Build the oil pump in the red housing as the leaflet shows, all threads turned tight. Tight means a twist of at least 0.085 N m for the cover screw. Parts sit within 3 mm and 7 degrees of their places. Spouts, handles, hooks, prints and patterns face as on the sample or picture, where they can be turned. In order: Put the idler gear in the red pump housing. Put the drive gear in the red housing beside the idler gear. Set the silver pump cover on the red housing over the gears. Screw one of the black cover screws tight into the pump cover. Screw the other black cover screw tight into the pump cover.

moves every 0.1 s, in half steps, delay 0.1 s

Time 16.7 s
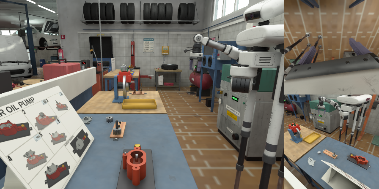C513 R602532598496600502477497597110e686509577

hold
B500501500
B502505501
B504511502
B506516503
B507521503
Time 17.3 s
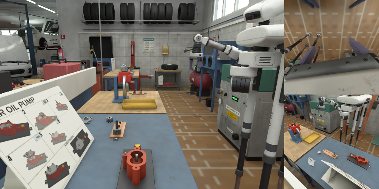C513 R601532596496600502476497597110e684509576

B509526504
B510531504
B511535505
B513538506
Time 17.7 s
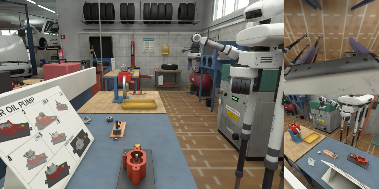C513 R595532586496600502475497597110e679509566

B514540506
B515542506
B515544507
B515546507
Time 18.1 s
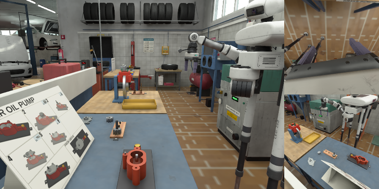C513 R585532569496600502474497596110e669509550

B515546507
B515545507
B515544507
B514543507
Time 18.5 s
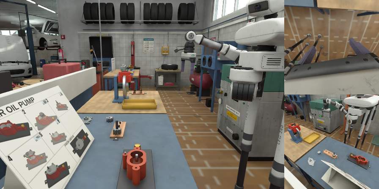C513 R574532549496600502472497596110e659509532

B513540506
B512537506
B511533505
B510530504
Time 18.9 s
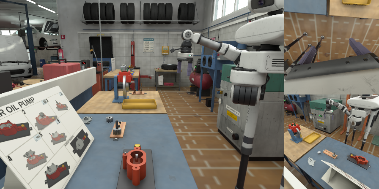C513 R565532531496600502470497595110e650509516

B509525504
B507520503
B505515503
B503510501
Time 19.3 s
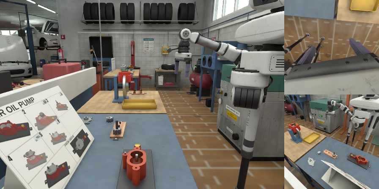C513 R559532519496600502469497595110e644509505

hold
hold
hold
E493505
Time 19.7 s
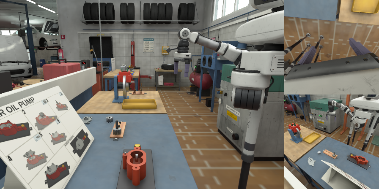C513 R558532516496600502469497595110e643509503

E470521
E438543
E411562
E401569
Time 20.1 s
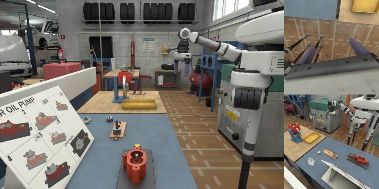C513 R558532516496600502469497595110e643509503

E415559
hold
hold
hold
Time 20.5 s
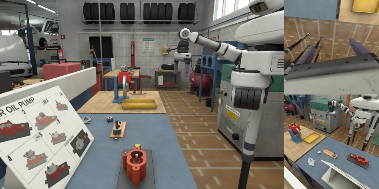C513 R558532516496600502469497595110e643509503

hold
hold
hold
hold
R484506497500496500460e492488498
